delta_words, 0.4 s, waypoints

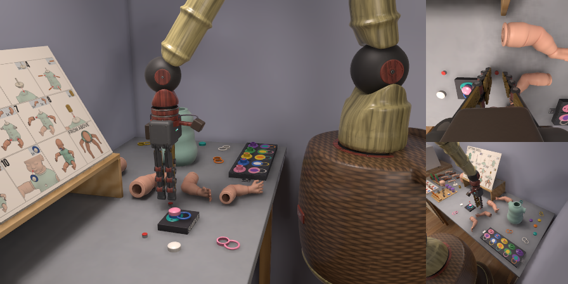R -112 391 900, 1 100 0, 22 0 98, 28. Base. Camera 437, 0 29 96, 100 1 0

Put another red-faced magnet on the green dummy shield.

R right 2 down 23 close 9 B500500500
